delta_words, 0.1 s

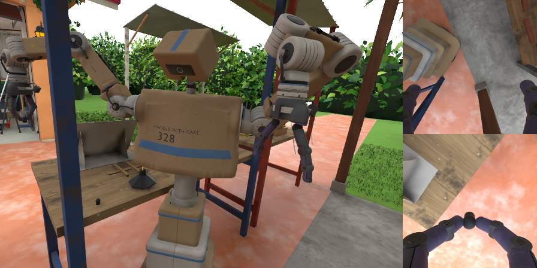R -749 193 817, 0 100 1, -13 1 -99, 14, tips 0 -16 146, 0 14 146. L 196 155 422, 0 100 0, 44 0 -90, 126, tips 0 75 146, 0 -74 147. Base. Camera 515, 2 24 97, 100 -9 0

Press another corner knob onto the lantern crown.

R near 1 close 14t500505498i500492497 L near 1t500500500 B494502484
